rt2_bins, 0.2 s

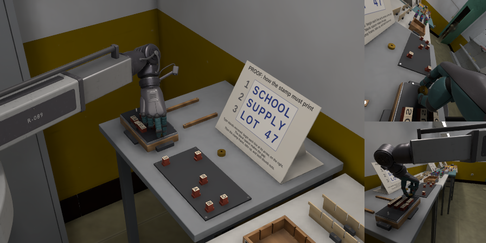R 614 194 54, 1 0 -100, -25 -97 -1, 19, tips 14 30 122, 24 62 123, 6 65 122, -8 29 64, -17 31 57. Base. Camera 175 -1033 963, 32 76 -56, 91 -41 -4

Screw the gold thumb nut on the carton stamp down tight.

0 128 128 128 128 128 120 201 126 122 130 128 132 128 128 130 128 128 128 129 128 128 127 128 128 128
